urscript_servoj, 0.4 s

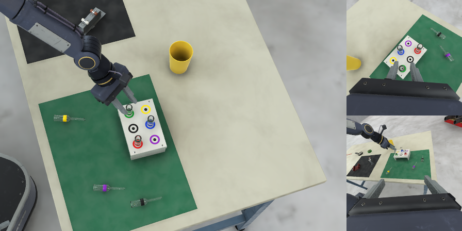R joints -8 -4 -2 127 47 35 100, 393 -79 290, 43 70 -56, 77 -61 -18, 110. L joints 11 27 -7 97 4 21 136, 576 330 139, 53 -10 -84, -31 -95 -8, 32. Torso joints 520. Camera 806 -263 1597, -6 38 -92, 94 33 8
servoj([-0.1346, -0.0778, -0.0303, 2.2185, 0.8211, 0.6084, 1.7528]) # right
rq_move(0) # right
servoj([0.1863, 0.4780, -0.1289, 1.6952, 0.0654, 0.3690, 2.3695]) # left
rq_move(180) # left
set_torso([0.520])

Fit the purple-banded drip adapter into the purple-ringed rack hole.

servoj([-0.0315, 0.4892, -0.2468, 1.7932, -0.2050, 0.2373, 2.2364]) # left
rq_move(173) # left
